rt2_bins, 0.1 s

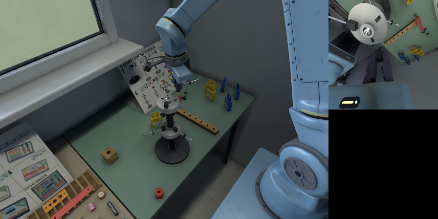R 490 -53 341, 0 -3 -100, 88 -47 1, 13. Base. Camera 126 354 738, 54 -49 -69, -73 -68 -8

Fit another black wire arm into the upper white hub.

0 128 130 124 129 127 127 255 128 128 128
